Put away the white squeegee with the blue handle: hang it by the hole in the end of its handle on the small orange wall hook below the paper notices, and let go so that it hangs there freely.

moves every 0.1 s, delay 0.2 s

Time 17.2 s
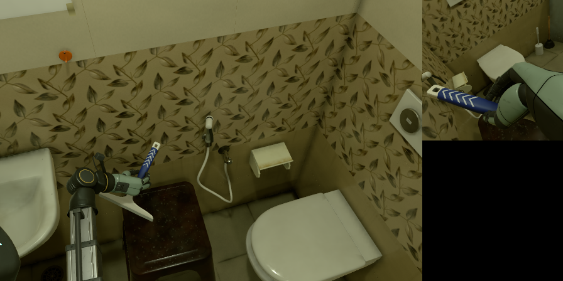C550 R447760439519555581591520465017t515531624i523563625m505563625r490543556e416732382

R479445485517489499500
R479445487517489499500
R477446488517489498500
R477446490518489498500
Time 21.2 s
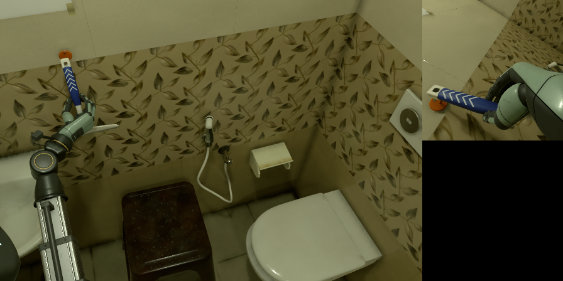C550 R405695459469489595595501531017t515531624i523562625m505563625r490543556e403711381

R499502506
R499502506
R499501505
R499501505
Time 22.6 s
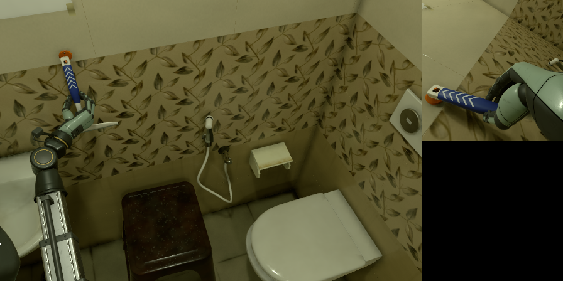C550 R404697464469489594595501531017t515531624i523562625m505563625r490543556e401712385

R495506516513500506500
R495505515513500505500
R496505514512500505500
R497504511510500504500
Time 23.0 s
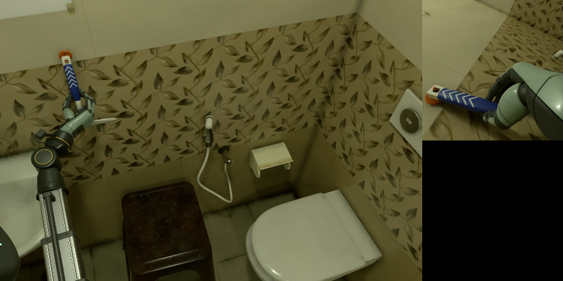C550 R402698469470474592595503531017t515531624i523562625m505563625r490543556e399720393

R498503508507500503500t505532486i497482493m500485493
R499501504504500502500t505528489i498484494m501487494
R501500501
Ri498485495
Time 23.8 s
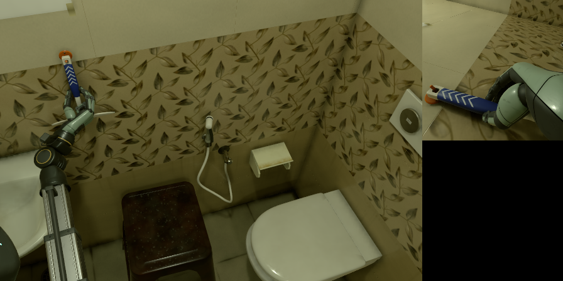C550 R401700473472461588595503532018t516530624i523563625m507562625r490543556e397725398

hold
R502498500
hold
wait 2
R502499498t502522492i499488496m499491496
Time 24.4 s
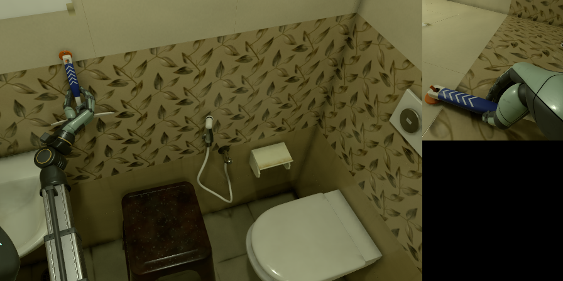C550 R401700473472461588595503532018t516530625i523563625m507562625r490543556e397725398

Rt501508498i500496499m499497499
Rt500499500i500501500m500501500
hold
Ri499501500
Rt501500500i499501500m500501500
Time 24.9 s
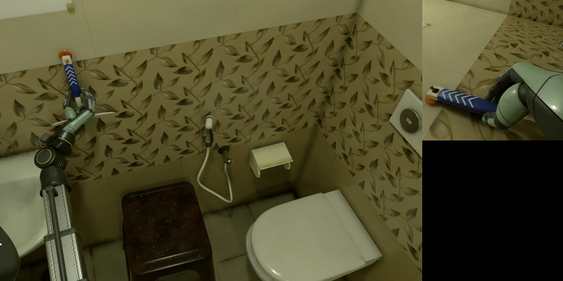C550 R401700473472461588595503532021t515528625i523564625m507564625r490543556e397725398

Rt500498500i500503500m500503500
R502498499t500493500i500507500m500507500r500499503
R502498498t500491500i501510500m500510500r500498506
R504498495t500490500i501511500m499511500r500497507
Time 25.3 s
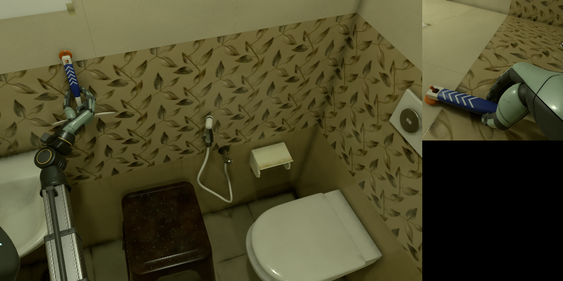C550 R401700473472461588595504532030t515524625i523569625m507569625r490543557e397725398

R506497490t500491500i501511500m499511500r500498506
R510495485t500490500i500511500m499511500r500499505
R514493477t500490500i500511500m500511500
R519492469t500489500i500511500m500511500
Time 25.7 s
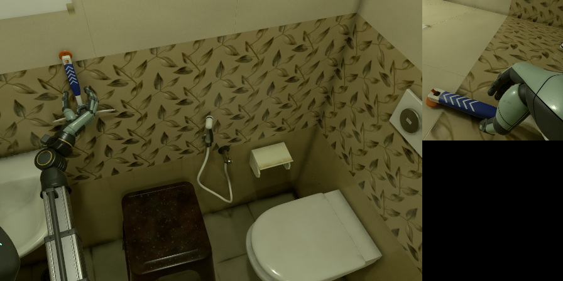C550 R403699469472461588595504532056t515512625i524583626m506583625r490540565e399725395

R523490461t500489500i500511500m500511500
R526489457t500488500i500511500m500511500
R526489456t500488499i500508500m500511500
R525490459t500489498i500508499m500511500
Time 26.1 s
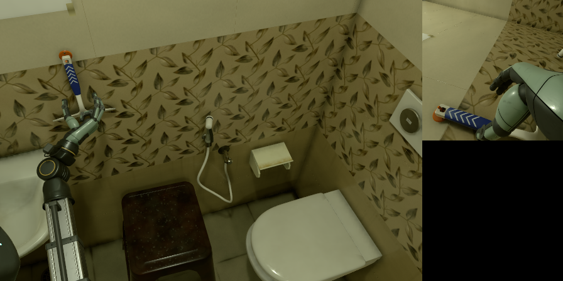C550 R410696455472461588595504532084t515498625i524597626m506596625r490540566e405723382

R521491465t500492498i500507499m500508500
R517492472i500506499
R512494481
R508496489
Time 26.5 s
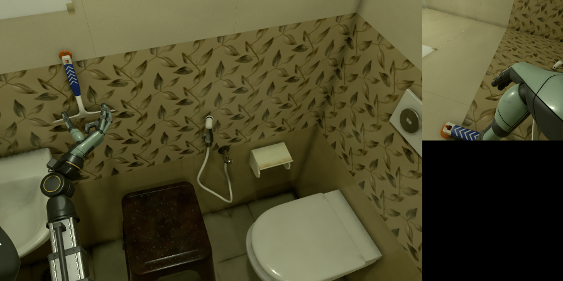C550 R417693443472461588595504532096t515489623i524606624m506606625r490540566e412721368

R504498495
hold
hold
hold
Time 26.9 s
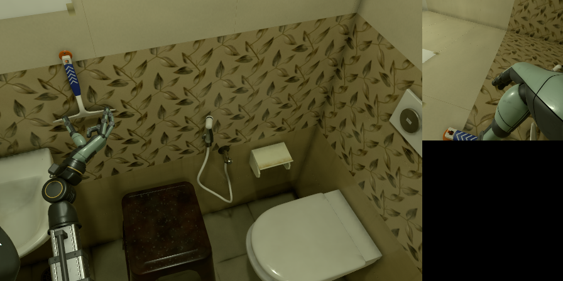C550 R418692441472461588595503532096t515488623i524605625m506606625r490540566e413720366

hold
hold
hold
hold
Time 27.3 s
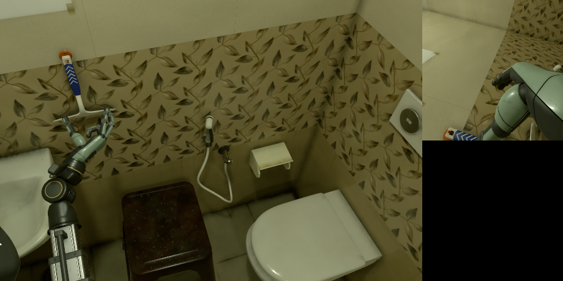C550 R418692441472461588595503532096t515488623i524605625m506606625r490540566e413721366

hold
hold
hold
hold
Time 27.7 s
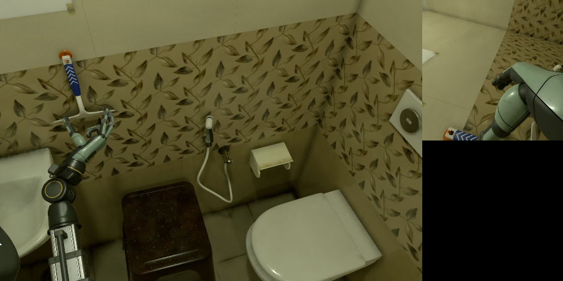C550 R418693441472461588595503532096t515488623i524605625m506606625r490540566e413721366

hold
hold
hold
hold
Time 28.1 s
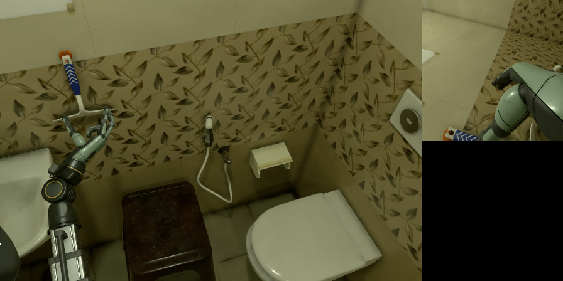C550 R418693441472461588595503532096t515488623i524605625m506606625r490540566e413721366

hold
hold
hold
hold
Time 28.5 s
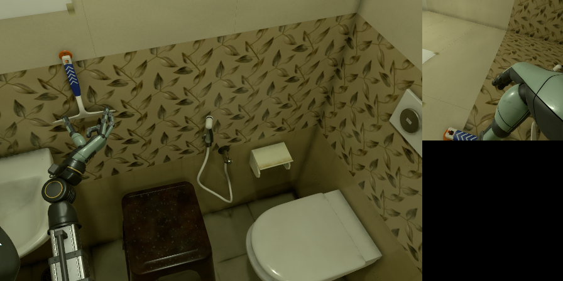C550 R418693441472461588595503532096t515488623i524605625m506606625r490540566e413721366

done
